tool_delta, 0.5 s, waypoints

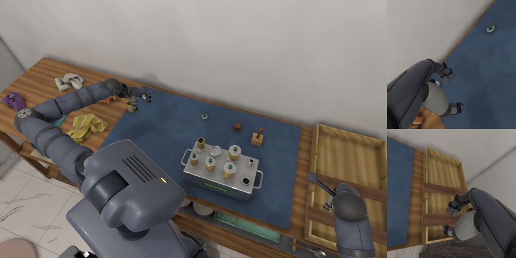R 439 760 257, 0 100 0, 77 0 64, 25, tips 14 27 124, 24 67 125, 7 66 125, -10 41 66, -22 39 59. L -261 856 771, 0 100 -1, -62 0 -79, 54, tips 15 -12 124, 24 -81 125, 6 -81 126, -10 -41 66, -22 -39 60. Base. Camera 1029, -1 81 59, 100 1 0

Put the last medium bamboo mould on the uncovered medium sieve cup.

R500500500500500500501t500500500i500500500r500500500l500500499 L346474572501499476500t500500500i500500500m500500500r500500499l500500500 B500500500
